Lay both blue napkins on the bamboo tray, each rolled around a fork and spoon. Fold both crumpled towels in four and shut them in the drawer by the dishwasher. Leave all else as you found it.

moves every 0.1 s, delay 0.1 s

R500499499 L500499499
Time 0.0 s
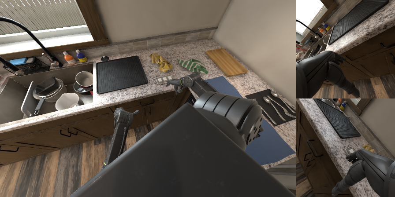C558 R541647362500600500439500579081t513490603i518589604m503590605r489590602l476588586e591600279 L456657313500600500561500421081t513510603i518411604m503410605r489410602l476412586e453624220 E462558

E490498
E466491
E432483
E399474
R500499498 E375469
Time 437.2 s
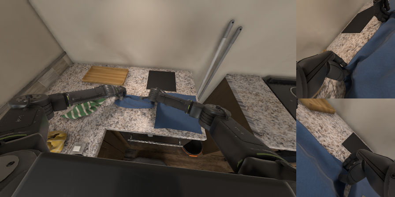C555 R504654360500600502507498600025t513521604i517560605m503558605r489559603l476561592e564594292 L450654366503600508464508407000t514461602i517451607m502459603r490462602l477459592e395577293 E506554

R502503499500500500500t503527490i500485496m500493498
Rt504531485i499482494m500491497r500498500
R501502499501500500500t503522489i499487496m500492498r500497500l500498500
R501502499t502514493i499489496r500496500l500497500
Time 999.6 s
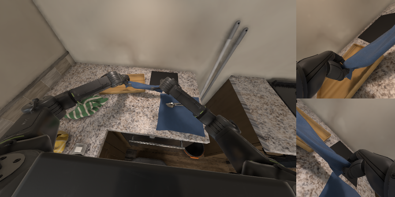C555 R520632364501599514507486599000t513542601i519550606m503547605r490541603l476543592e573602281 L459632375502599514486514402000t516457600i518445606m502448606r490454602l477452592e400583293 E506554

B501500500
B501500501
B500500502
B500500503
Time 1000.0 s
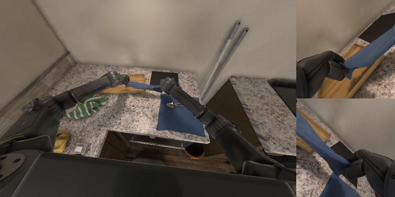C555 R520632364500599514507486599000t513542601i519550606m503547605r490541603l476543592e573602282 L459632375502599514486514402000t516457600i519445606m502448606r490454602l477452592e400583294 E506554

B500501504
B501501504
B501501504
B501500505
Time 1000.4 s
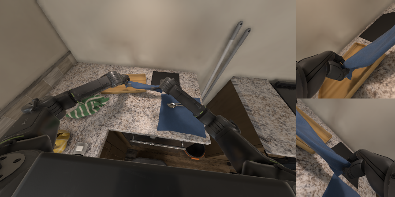C555 R520632365501599514507486599000t513542601i519550606m503547605r490541603l476543592e573602282 L459632375502599514486514402000t516457600i519445606m502448606r490454602l477452592e400583294 E506554

B501500506
B501500506
B501501506
B501501507
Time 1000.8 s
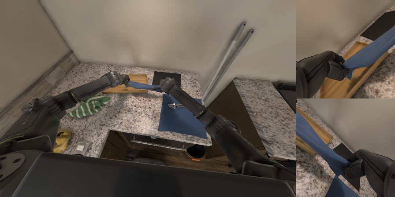C555 R520632364501599514507486599000t513542601i519550606m503547605r490541603l476543592e573602282 L459632375502599514486514402000t516457600i519445606m502448606r490454602l477452592e400583294 E506554

B501501508
B501501508
B501501508
B501501508
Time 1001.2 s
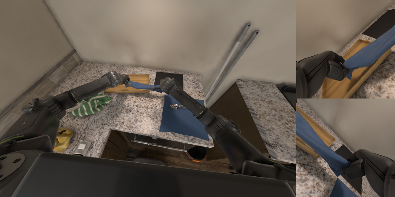C555 R520632364501599514507486599000t513542601i519550606m503547605r490541603l476543592e573602282 L459632375502599514486514402000t516457600i519445606m502448606r490454602l477452592e400583294 E506554

B501501509
B501501509
B501501509
L500499499 B501501509
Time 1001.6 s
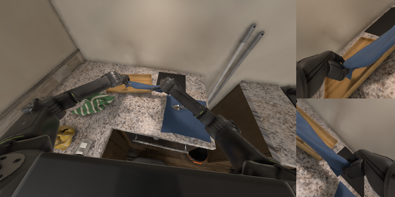C555 R520632364501599514507486599000t513542601i519550606m503547605r490541603l476543592e573602282 L459632375502599514486514402000t516457600i519445606m502448606r490454602l477452592e400583294 E506554

B501501510
B502501510
B502501510
B501501509
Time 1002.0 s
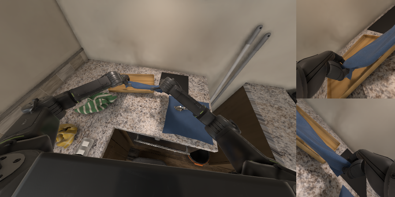C555 R520632365501599514507486599000t513542601i519550606m503547605r490541603l476543592e573602282 L459632375502599514486514402000t516457600i519445606m502448606r490454602l477452592e400583294 E506554

B501501509
B501501509
B501501509
B501500509
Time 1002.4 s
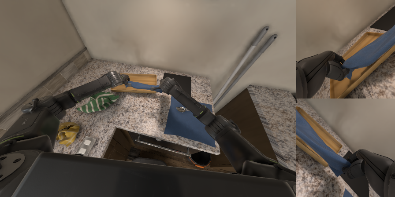C555 R520632364501599514507486599000t513542601i519550606m503547605r490541603l476543592e573602282 L459632375502599514486514402000t516457600i519445606m502448606r490454602l477452592e400583294 E506554

B502500509
B502501509
B501501508
B501501508
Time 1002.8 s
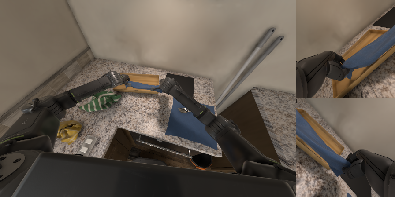C555 R520632364500599514507486599000t513542601i519550606m503547605r490541603l476543592e573602282 L459632375502599514486514402000t516457600i519445606m502448606r490454602l477452592e400583294 E506554

B501501507
B501501507
B501500506
B501500506
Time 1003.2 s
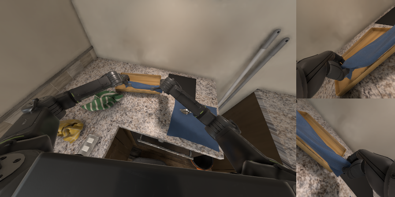C555 R520632364501599514507486599000t513542601i519550606m503547605r490541603l476543592e573602282 L459632375502599514486514402000t516457600i519445606m502448606r490454602l477452592e400583294 E506554

B501501505
B500501505
B500501504
B500500504
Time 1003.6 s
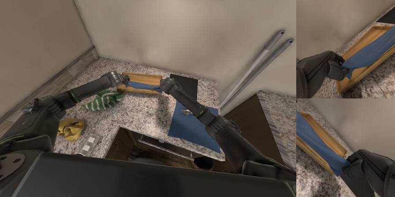C555 R520632364501599514507486599000t513542601i519550606m503547605r490541603l476543592e573602282 L459632375502599514486514402000t516457600i519445606m502448606r490454602l477452592e400583294 E506554

B501500503
B501500503
hold
hold
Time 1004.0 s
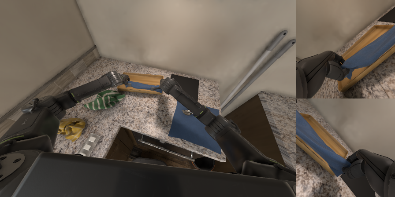C555 R520632364501599514507486599000t513542601i519550606m503547605r490541603l476543592e573602282 L459632375502599514486514402000t516457600i519445606m502448606r490454602l477452592e400583294 E506554

B500500501
B501501508
B502502518
B503503525
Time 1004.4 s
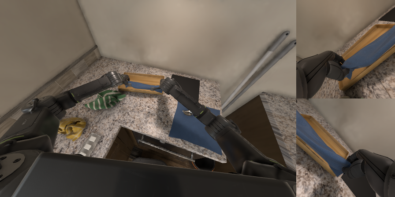C555 R520632365500599514507486599000t513542601i519550606m503547605r490541603l476543592e573602282 L459632375502599514486514402000t516457600i519445606m502448606r490454602l477452592e400583294 E506554

B503502519
hold
hold
hold
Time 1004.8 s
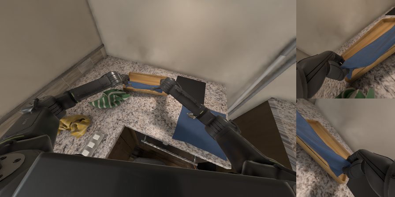C555 R521632364501599514507486599000t513542601i519550606m503547605r490541603l476543592e574602282 L459632375503599514486514402000t516457600i519445606m502448606r490454602l477452592e401583293 E506554

hold
hold
hold
hold
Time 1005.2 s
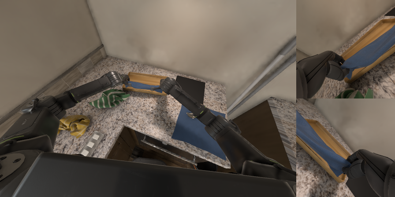C555 R520632365500599514507486599000t513542601i519550606m503547605r490541603l476543592e572602282 L459632375502599514486514402000t516457600i519445606m502448606r490454602l477452592e400583294 E506554

hold
hold
hold
hold
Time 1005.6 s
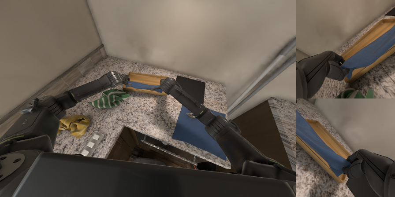C555 R520632364501599514507486599000t513542601i519550606m503547605r490541603l476543592e573602282 L459632375502599514486514402000t516457600i519445606m502448606r490454602l477452592e400583294 E506554

hold
Re500504502 L501498499e500504502
R501498499e500507504 Le499506502
Re501510505 Le498509503
Re501512506 Le498511503
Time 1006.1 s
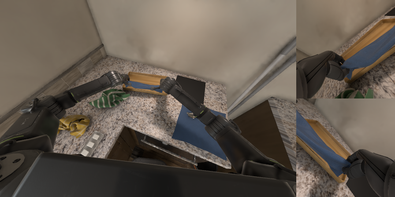C555 R520630364501599514507486599000t513542601i519550606m503547605r490541603l476543592e573601282 L459630375502599514486514402000t516457600i519445606m502448606r490454602l477452592e400582294 E506554

Re500513506 Le498513503
Re500515507 L500498498e498514503
R500498499e506508512 Le498515503
Re515496518 Le498516504
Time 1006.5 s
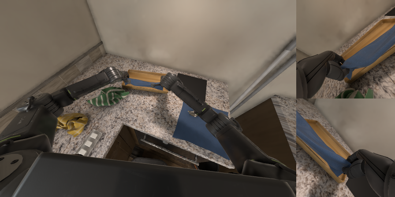C555 R520624365500599514507486599000t513542601i519550606m503547605r490541603l476543592e573599284 L459624375502599514486514402000t516457600i519445606m502448606r490454602l477452592e399580294 E506554

Re521485522 Le499517504
Re521481521 Le499516504
Re517482518 Le499516504
R501499498e513485515 L500499499e500516504
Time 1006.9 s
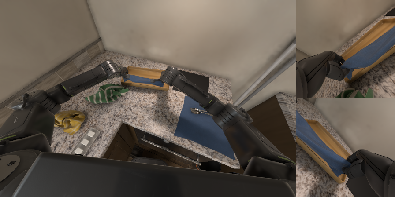C555 R520615365501599514507486599000t513542601i519550606m503547605r490541603l476543592e579588290 L459615375502599514486514402000t516457600i519445606m502448606r490454602l477452592e398576295 E506554

Re510489512 Le500516504
Re507493510 Le501515504
Re505495508 Le501512504
Re503497506 Le501510504
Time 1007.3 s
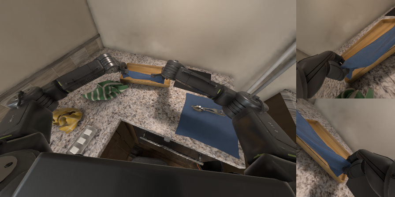C555 R520607364501599514507486599000t513542601i519550606m503547605r490541603l476543592e583576294 L459607375502599514486514402000t516457600i519445606m502448606r490454602l477452592e397573296 E506554

L501499499
R501500499
hold
hold
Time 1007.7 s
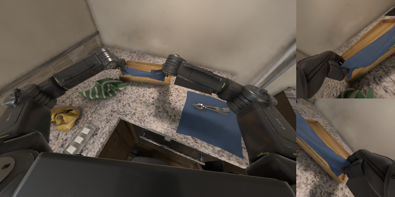C555 R520602364501599514507486599000t513542601i519550606m503547605r490541603l476543592e584571296 L459602375502599514486514402000t516457600i519445606m502448606r490454602l477452592e397571297 E506554

hold
hold
R500500501e499497502 L500501501
R500501504e499493503 L500501505
R500502508501500500500e498491504 L500503510
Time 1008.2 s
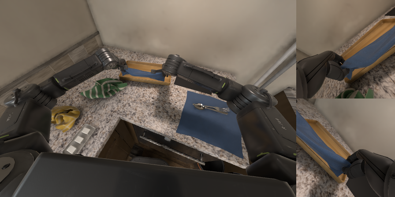C555 R520602365501599514507486599000t513542601i519550606m503547605r490541603l476543592e584570296 L459602376502599514486514402000t516457600i519445606m502448606r490454602l477452592e397571297 E506554

R501503511e495492505 L500503513501500500500
R501505513501501500500e494493505 L500505515
R501505514e493494505 L501506515502500500500
R501506514502500500500e494495504 L501506515
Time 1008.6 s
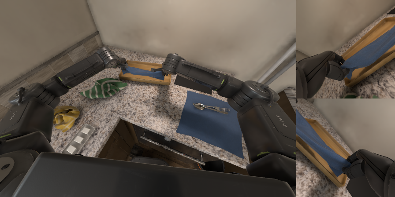C555 R520603369501599514507486599000t513542601i519550606m503547605r490541603l476543592e583567297 L459603380502599514486515402000t516457600i519445606m502448606r490454602l477452592e399571298 E506554

R501506513e493500503 L501507514
R502507513502500500500e492503503 L502507514502500500500
R502508512 L503508513
R503510512502500500500 L502509513
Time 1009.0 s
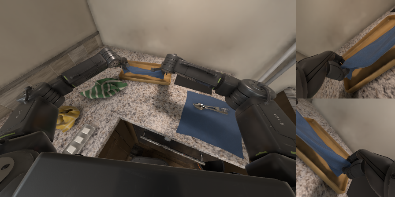C555 R520606374501599516508484598000t513542601i519550606m503547605r490541603l476543592e581567298 L459606386503599516485516402000t516457600i519445606m502448606r490454602l477452592e402572300 E506554

R503511512 L503510512502500500500
R504511512502500500500 L503511512
R504510512 L503511512502500500500
R504510512502500500500 L503510512502500500500
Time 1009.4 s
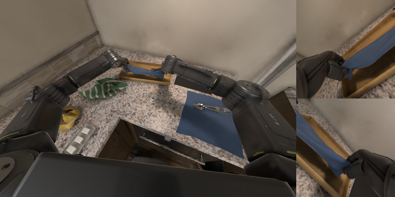C555 R521610378501598517507483598000t513542601i519550606m503547605r490541603l476543592e578568299 L460610390503598517485517403000t516457600i519445606m502448606r490454602l477452592e405574302 E506554

R504510513 L503509513
R503509514502500500500 L504508513502500500500
R504508514 L503507514
R503506514502500500500 L504506514502500500500
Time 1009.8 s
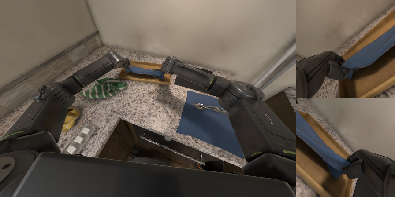C555 R522613383501598519507481598000t513542601i519550606m503547605r490541603l476543592e576570299 L461613395503598519485519403000t516457600i519445606m502448606r490454602l477452592e409575304 E506554

R504506514502500500500 L503505515
R504505515 L504505515502500500500
R504505515502500500500 L503505515
R504505515 L504505515502500500500
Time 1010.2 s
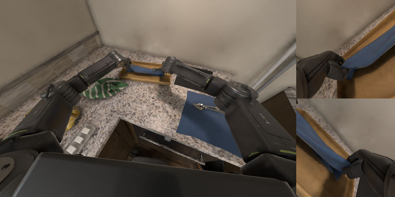C555 R523615389501598520507480598000t513542601i519550606m503547605r490541603l476543592e573571300 L462616400503598520485520403000t516457600i519445606m502448606r490454602l477452592e414576306 E506554

R504506515502500500500 L503505515502499499500
R503506515502500500500 L504506515
R504506515 L504506514502500500500
R503506514502500500500 L503506515502500500500
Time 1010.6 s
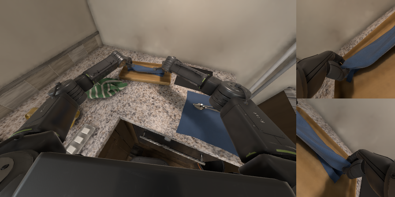C555 R524618394501598522507478597000t513542601i519550606m503547605r490541603l476543592e569571301 L463618406503598521486522403000t516457600i519445606m502448606r490454602l477452592e419576308 E506554

R504506514502500500500 L503505514503500500500
R503506513503500500500 L503505513
R504505511 L503504511
R502504508 L503503508
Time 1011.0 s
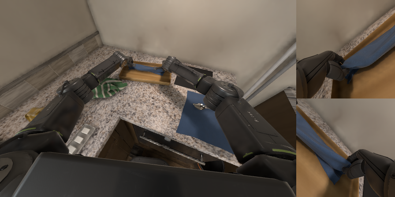C555 R525620400501597523507477597000t513542601i519550606m503547605r490541603l476543592e564572302 L464620411504597523486524404000t516457600i519445606m502448606r490454602l477452592e426576310 E506554

R502502506 L502502506501500500500
R501501503
hold
hold
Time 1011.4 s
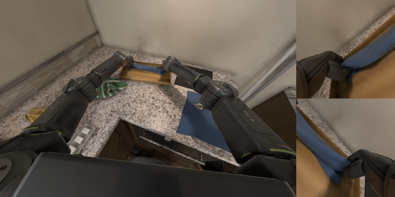C555 R526621402501597524507476597000t513542601i519550606m503547605r490541603l476543592e560572303 L464621414504597524486524404000t516457600i519445606m502448606r490454602l477452592e430575311 E506554

hold
hold
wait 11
R500500498499500499500 L500500498499499501500
R500501498498501499500 L501501498498499501500
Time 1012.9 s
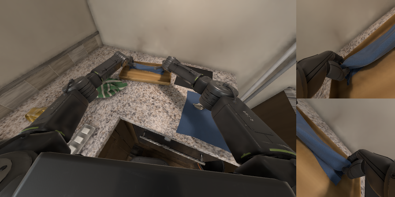C555 R526621402501597524507476597000t513542601i519550606m503547605r490541603l476543592e560572303 L464621414504597524486525404000t516457600i519445606m502448606r490454602l477452592e431575312 E506554

R500501498t502516491i498481492m501492496r500501500l500501500 L501501498
Rt501500500i498491497m500498499r499506500l500505500 L501500498498500500500t501481488
R501500498499500500500t499488503i499499499m500502500r500507500l500508500 Lt500488494i498517494m502509496l500499500
Rt499486504i500499499m500503500r500507500l500506500 Lt498502501i499511497m501505498r500498500l500497500
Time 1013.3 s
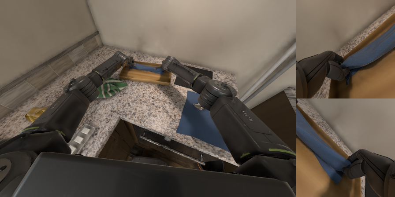C555 R526622402502597523508477597000t513542601i517551606m503547605r490543602l477544592e558572303 L464622414503597522486523404000t516457600i519445606m502448606r490454602l477452592e432575312 E506554

R501499498t500486503r500505500l500505500 Lt497513504i499506499m501502499r500496500l500496500
Ri500502500m500503500r500504500l500504500 Lt497518505i500503500m500499500r500494500l500494500
Rt500494500i500504500m500504500r500505500l500505500 Lt497518504i499500500m500497500r500494500l500495500
Rt500495500 Lt498511502i500498500
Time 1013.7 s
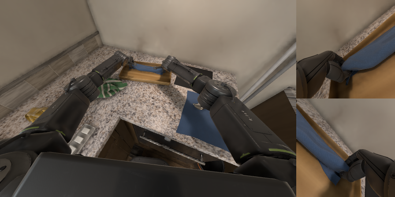C555 R526622402502598522508478597010t513528604i517550605m503550605r490550602l476552592e558572303 L464622414503598522486522403005t514467603i518449605m503450605r490450602l477448592e432575312 E506554

Lt499505501
Rt500495500i500503500m500503500r500503500l500503500 Lt500504500i500498500m500499500r500499500l500498500
Rt500493500i500504500m500504500r500504500l500504500 Lt500507500i500495500m500496500r500496500l500495500
Rt500493501i500504500 Lt500508500i500496500
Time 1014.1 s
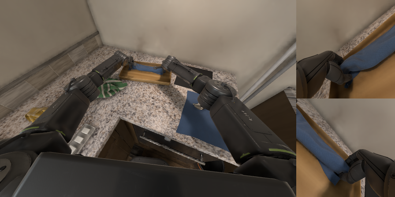C555 R526622402502598522508478597017t513524604i517553605m503554605r490554602l476556592e558572303 L465621414503598522486522403016t512475605i518447605m503446605r490446602l477445592e432575312 E506554

Rt500493501 L500500498t500508500
Rt500492501i500504500m500503500r500503500l500504500 Lt500508500i500498500m500498500r500498500l500498500
Rt500490500i500504500m500504500r500504500l500505500 Lt500510500i500496500m500496500r500496500l500496500
Rt500490500m500504500 Lt500510500i500496500
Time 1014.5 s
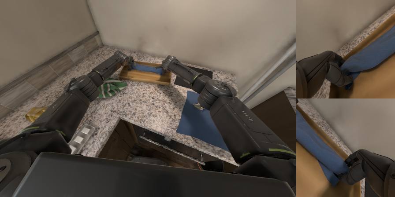C555 R526621402502598522508478597025t513520604i518558605m503557605r490558602l476560592e558572303 L464621414503598522486522403024t512479604i518443605m503442605r490442602l476440592e432575312 E506554

Ri500502500
Rt499490500i500503500m500503500r500503500l501503500 Lt500509501i500497500m500497500r500497500l500497500
Rt499490501i500504500m500504500r500504500l501503500 Lt500510501i500496500m500496500r500496500l500496500
Rt499490501
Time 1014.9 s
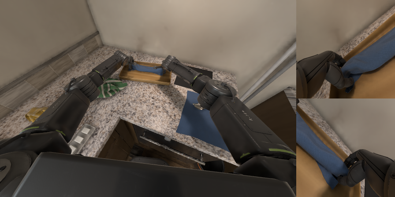C555 R526621403502598522508478597034t513515604i518562605m503562605r490562602l477564592e558572304 L464621414503598522486522403034t512485604i518439605m503438605r490438602l476436592e432574313 E506554

hold
Rt500490500i500503500m500503500r500503500l500503500 Lt501510500i500497500m500497500r500497500l501497500
hold
L500502498
